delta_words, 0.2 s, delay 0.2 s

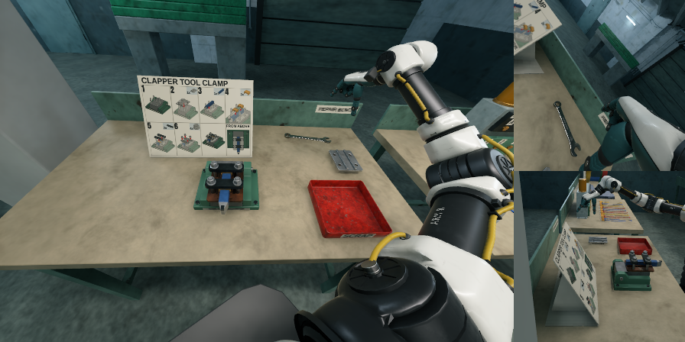R 338 265 627, 1 98 22, -46 -19 87, 72, tips 15 -12 123, 15 106 124, 6 44 74, -10 40 66, -21 39 60. Base. Camera 1347, 4 72 69, 100 -6 0

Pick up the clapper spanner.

R right 13 down 51 away 27 tipnear 4 cw 15 tipleft 3 close 1t500500500i500500500m500500501r500500500l501499500 B500500500
